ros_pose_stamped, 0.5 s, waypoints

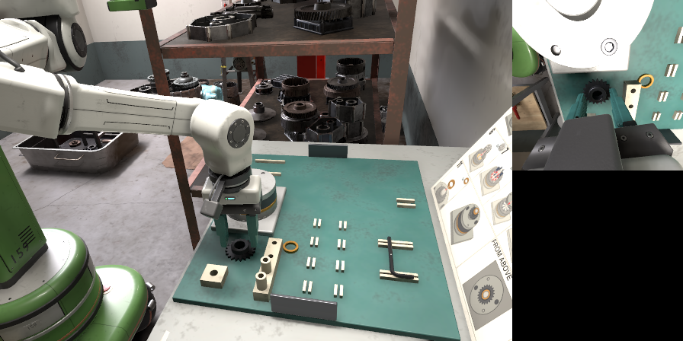R 714 -148 45, 0 0 -100, 99 12 0, 44. Base. Camera 893 -651 507, -22 83 -52, 97 21 -8
pose: {position: {x: 0.7142, y: -0.1480, z: 0.0447}, orientation: {x: -0.665, y: -0.747, z: -0.001, w: 0.000}}
gripper: {position: 0.0443}
base: {forward: 0.0000, left: 0.0000, turn_left: 0.000}

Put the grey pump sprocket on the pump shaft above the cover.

pose: {position: {x: 0.7134, y: -0.1482, z: 0.0317}, orientation: {x: -0.665, y: -0.747, z: 0.001, w: 0.000}}
base: {forward: 0.0001, left: 0.0000, turn_left: 0.000}
